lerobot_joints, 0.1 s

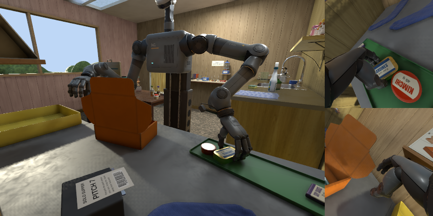R joints -1 21 -4 122 46 -54 -21, 570 -183 192, 41 29 -87, 71 50 50, 60, tips 17 9 123, 27 85 124, 6 86 125, -16 85 121. L joints -16 79 -31 115 12 -60 115, 411 479 24, 4 -3 -100, -54 -84 0, 53, tips 17 -10 123, 27 -80 125, 6 -80 124, -15 -79 121. Torso joints 721. Base. Camera 966 524 339, -82 -51 -27, -53 85 1
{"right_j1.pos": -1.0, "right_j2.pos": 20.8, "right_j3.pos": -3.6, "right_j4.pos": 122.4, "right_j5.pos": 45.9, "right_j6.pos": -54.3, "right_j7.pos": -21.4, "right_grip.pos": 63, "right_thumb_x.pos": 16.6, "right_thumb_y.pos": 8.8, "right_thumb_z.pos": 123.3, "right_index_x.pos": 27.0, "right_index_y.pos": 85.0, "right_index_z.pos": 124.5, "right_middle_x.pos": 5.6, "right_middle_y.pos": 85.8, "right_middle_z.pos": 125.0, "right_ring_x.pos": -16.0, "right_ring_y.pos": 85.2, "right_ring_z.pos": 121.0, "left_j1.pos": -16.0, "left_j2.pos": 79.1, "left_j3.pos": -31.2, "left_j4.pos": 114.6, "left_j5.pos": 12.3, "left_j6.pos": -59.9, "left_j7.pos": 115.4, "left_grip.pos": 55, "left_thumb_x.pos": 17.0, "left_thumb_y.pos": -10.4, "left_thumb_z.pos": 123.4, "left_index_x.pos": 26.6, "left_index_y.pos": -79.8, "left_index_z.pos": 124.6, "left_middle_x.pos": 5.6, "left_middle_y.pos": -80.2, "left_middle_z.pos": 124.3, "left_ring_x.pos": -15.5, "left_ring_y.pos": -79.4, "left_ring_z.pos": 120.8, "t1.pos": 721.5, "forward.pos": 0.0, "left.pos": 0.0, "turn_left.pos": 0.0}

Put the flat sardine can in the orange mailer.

{"right_j1.pos": -1.0, "right_j2.pos": 20.8, "right_j3.pos": -3.6, "right_j4.pos": 122.5, "right_j5.pos": 46.0, "right_j6.pos": -54.3, "right_j7.pos": -21.4, "right_grip.pos": 63, "right_thumb_x.pos": 16.1, "right_thumb_y.pos": 8.5, "right_thumb_z.pos": 123.6, "right_index_x.pos": 27.1, "right_index_y.pos": 85.0, "right_index_z.pos": 124.4, "right_middle_x.pos": 5.6, "right_middle_y.pos": 86.1, "right_middle_z.pos": 125.2, "right_ring_x.pos": -16.1, "right_ring_y.pos": 85.5, "right_ring_z.pos": 121.0, "left_j1.pos": -17.4, "left_j2.pos": 81.4, "left_j3.pos": -29.1, "left_j4.pos": 116.8, "left_j5.pos": 14.0, "left_j6.pos": -60.4, "left_j7.pos": 115.7, "left_grip.pos": 40, "left_thumb_x.pos": 17.9, "left_thumb_y.pos": -27.6, "left_thumb_z.pos": 121.4, "left_index_x.pos": 25.6, "left_index_y.pos": -70.2, "left_index_z.pos": 123.0, "left_middle_x.pos": 5.6, "left_middle_y.pos": -75.0, "left_middle_z.pos": 123.4, "left_ring_x.pos": -15.5, "left_ring_y.pos": -76.3, "left_ring_z.pos": 120.8, "t1.pos": 721.5, "forward.pos": 0.1, "left.pos": 0.0, "turn_left.pos": 0.0}
